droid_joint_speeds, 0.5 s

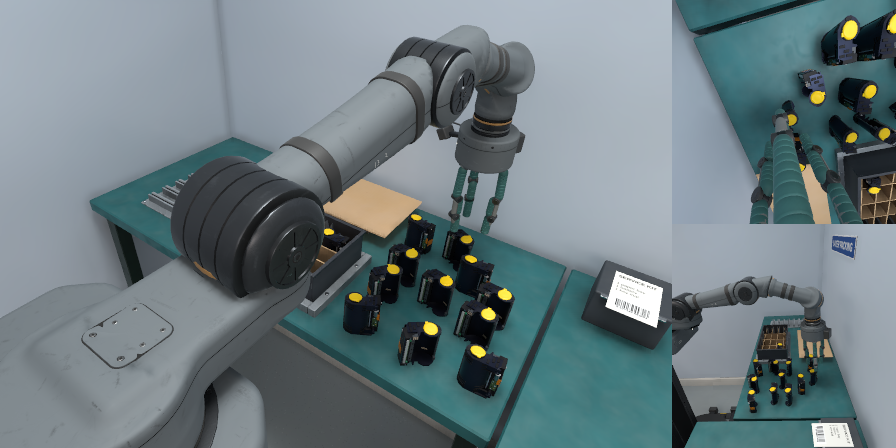R joints 1 5 70 37 -23 82 33, 749 -54 112, 7 -1 -100, -88 -48 -6, 52. Torso joints 799. Base. Camera -7 -240 613, 68 45 -58, 57 -82 4

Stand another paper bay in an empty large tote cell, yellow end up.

[-0.02, 0.02, 0.07, 0.03, 0.05, -0.13, 0.04, 0.59, 0.000, 0.000, 0.000, 0.000]
